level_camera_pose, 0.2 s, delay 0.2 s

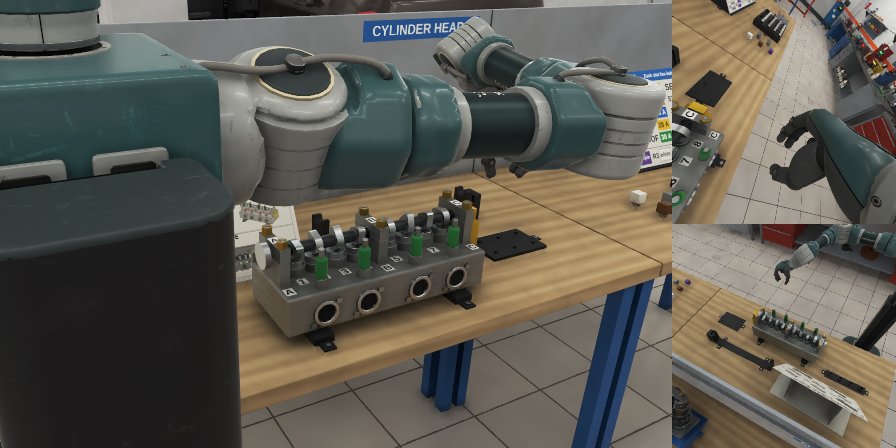R 285 345 991, -1 100 1, 94 1 35, 33, tips 15 23 124, 24 71 125, 6 70 126, -10 40 66, -21 39 59. Base. Camera 640, 1 42 91, 100 -3 0
R571586498499600501594501535033t500500500i500500500m500500500r500500500l500500500 B500500500

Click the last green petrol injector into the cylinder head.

done
